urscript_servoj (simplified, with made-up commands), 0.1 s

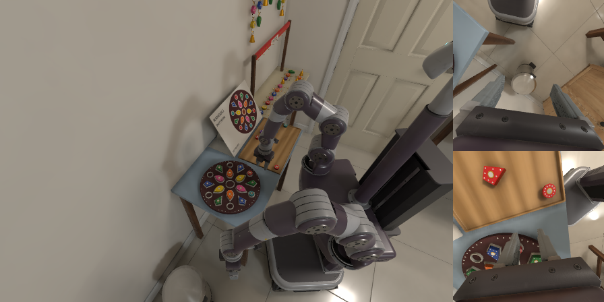R joints 27 1 48 116 4 13 -83, 286 -297 73, 2 1 -100, -79 61 -1, 38. L joints 1 33 7 103 0 38 -1, 466 195 134, 0 0 -100, 0 100 0, 94. Torso joints 653. Base. Camera 455 405 1030, 2 -65 -76, -100 2 -5
right: servoj([0.4626, 0.0253, 0.8436, 2.0280, 0.0678, 0.2332, -1.4423])
right: rq_move(153)
left: servoj([0.0160, 0.5686, 0.1146, 1.8014, 0.0004, 0.6582, -0.0163])
left: rq_move(0)
set_torso([0.653])
set_base([0.000, 0.000, 0.0000])

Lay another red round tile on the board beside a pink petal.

right: servoj([0.6408, -0.0167, 0.8831, 2.1381, -0.0003, 0.1330, -1.4932])
left: servoj([0.0156, 0.5699, 0.1144, 1.8000, -0.0010, 0.6583, -0.0148])
set_base([0.000, 0.000, 0.0005])
